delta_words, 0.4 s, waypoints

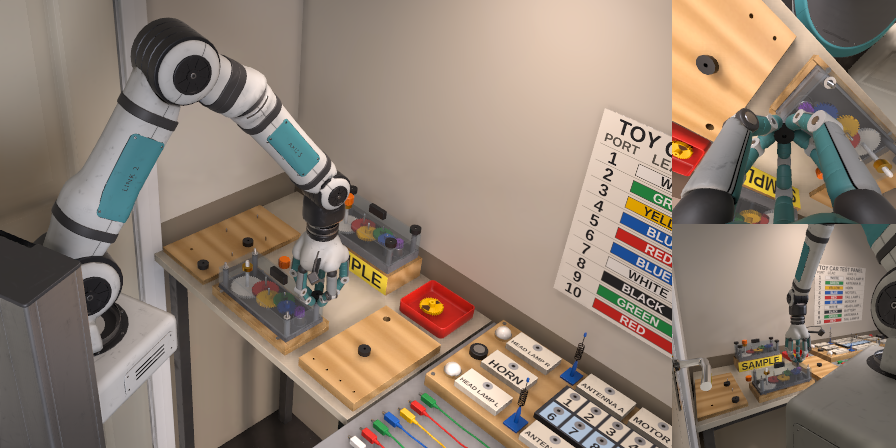R 36 1037 1230, 0 100 0, -48 0 88, 19, tips 0 -17 146, 16 -5 146, 11 14 146, -10 14 146, -17 -5 146. Base. Camera 1928, 4 58 82, 100 -7 0

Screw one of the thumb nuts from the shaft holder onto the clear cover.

R up 1 cw 47 close 15t500509496i486505492m491489492r508489493l513504493
